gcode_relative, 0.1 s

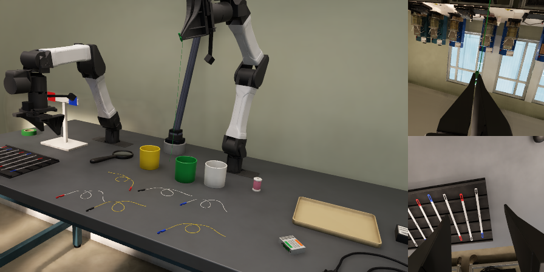R 396 -296 922, -1 -1 -100, -4 100 -1, 75. L 380 206 1271, 92 -29 -26, 31 95 5, 4. Camera 1143 604 1229, -89 -37 -26, -40 91 9

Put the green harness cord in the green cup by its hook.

T2 G91 G1 X-21.6 Y-4.3 Z0.1 A-0.2 B-0.1 C-2.0 S0.0
